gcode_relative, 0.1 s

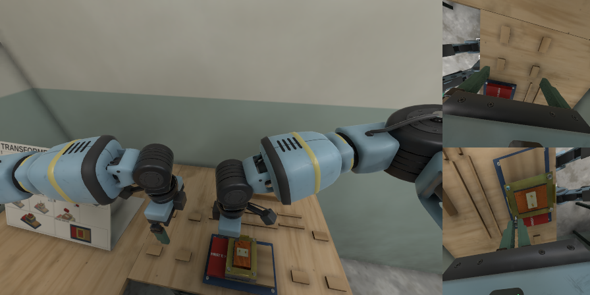R 386 -27 109, 0 -2 -100, -99 17 0, 8. L 409 135 132, 0 0 -100, 99 -15 0, 106. Head 0 38. Camera 180 0 566, 79 0 -62, 0 -100 0

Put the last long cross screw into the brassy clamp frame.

T1 G91 G1 X-0.1 Y0.0 Z-4.1 A0.0 B0.0 C0.0 S5.5
